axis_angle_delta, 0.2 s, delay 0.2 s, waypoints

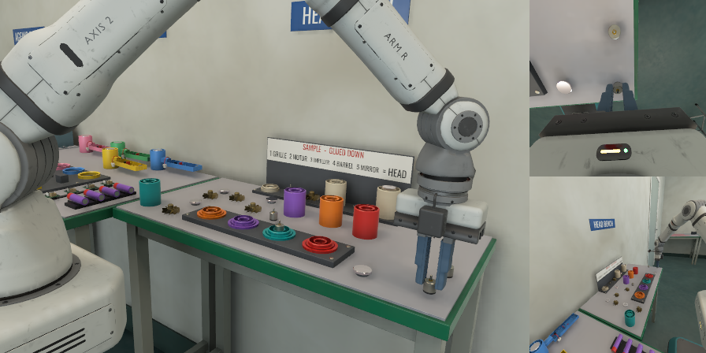R 449 -430 32, -1 0 -100, 0 -100 0, 16. Camera -137 -569 315, 77 59 -24, 61 -79 2

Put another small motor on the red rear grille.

position: 0.9 7.0 2.0; rotation: 0.73 -0.66 -0.14 0.3; gripper: 0.0
